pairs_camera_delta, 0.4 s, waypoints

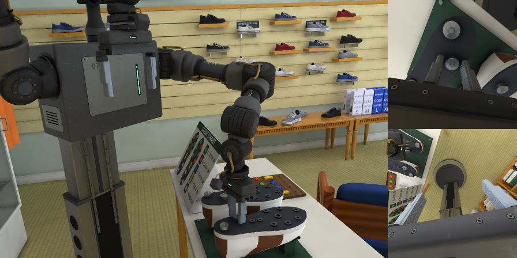R -141 -94 661, 5 96 28, -65 24 -72, 110. L 126 254 860, 5 96 28, -49 -22 85, 34. Base. Camera 1442, -5 -96 -28

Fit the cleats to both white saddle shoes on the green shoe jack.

R: position x=+0 y=+0 z=+0 | L: position x=+0 y=-1 z=+0 rotation rx=-2.6 ry=-49.7 rz=-14.5 | base forward=+0 left=+0 turn_left=+0.0
